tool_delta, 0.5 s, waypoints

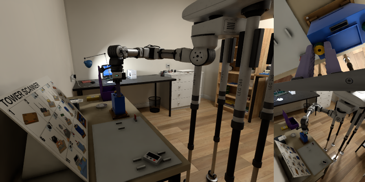R -108 199 749, 1 100 0, -12 0 99, 18. Base. Camera 1160, -1 24 97, 100 3 0

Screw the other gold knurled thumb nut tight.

R499501500501500610482 B500500500
